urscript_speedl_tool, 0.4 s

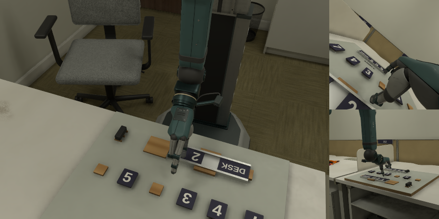R 36 613 432, -7 90 -44, -31 -44 -84, 49, tips 16 3 125, 15 90 126, 6 43 74. Camera 689, 0 70 71, 100 0 0

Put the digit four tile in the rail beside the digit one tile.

speedl(in_tool([0.160, 0.084, 0.085, 0.59, 0.20, 0.08]), a=5)
rq_move(125)
set_thumb([0.000, 0.000, 0.000])
set_index([0.000, 0.000, 0.000])
set_middle([0.000, 0.000, 0.000])
